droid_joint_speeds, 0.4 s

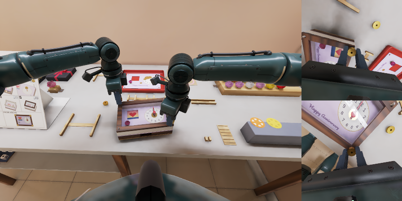R joints 94 30 -97 110 91 -84 -159, 400 -75 82, 1 0 -100, 86 -51 1, 22. L joints 90 31 -92 88 90 -88 157, 505 134 86, 0 0 -100, 98 18 0, 22. Torso joints 326. Base. Head 0 44. Camera 111 0 457, 72 0 -69, 0 -100 0

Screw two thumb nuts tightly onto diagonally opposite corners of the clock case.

[0.00, 0.00, 0.00, 0.00, 0.00, 0.00, 0.00, 1.00, -0.02, 0.00, -0.01, -0.01, -0.02, 0.02, 0.00, 1.00, 0.000, 0.000, 0.000, 0.000, 0.00, 0.00]
